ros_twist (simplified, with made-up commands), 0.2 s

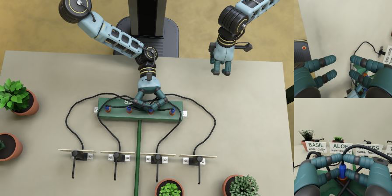R 635 42 99, 99 12 -1, 12 -99 2, 0, tips 19 -8 108, 19 8 106, -19 11 106, -19 -13 108. L 466 276 118, 34 0 -94, 94 0 34, 26, tips 19 21 109, 19 -21 109, -19 -21 109, -19 21 109. Camera 862 32 1058, -28 -1 -96, -4 100 0

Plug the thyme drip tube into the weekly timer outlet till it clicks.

right_twist: {linear: {x: 0.000, y: -0.005, z: 0.075}, angular: {x: 0.00, y: 0.00, z: 0.00}}
right_gripper: {position: 0.000}
right_thumb: {thumb_x: 0.000, thumb_y: 0.000, thumb_z: 0.000}
right_index: {index_x: 0.000, index_y: 0.000, index_z: 0.000}
right_middle: {middle_x: 0.000, middle_y: 0.000, middle_z: 0.000}
right_ring: {ring_x: 0.000, ring_y: 0.000, ring_z: 0.000}
left_twist: {linear: {x: -0.004, y: -0.001, z: 0.002}, angular: {x: 0.00, y: 0.00, z: 0.00}}
left_gripper: {position: 0.026}
left_thumb: {thumb_x: 0.000, thumb_y: 0.000, thumb_z: 0.000}
left_index: {index_x: 0.000, index_y: 0.000, index_z: 0.000}
left_middle: {middle_x: 0.000, middle_y: 0.000, middle_z: 0.000}
left_ring: {ring_x: 0.000, ring_y: 0.000, ring_z: 0.000}
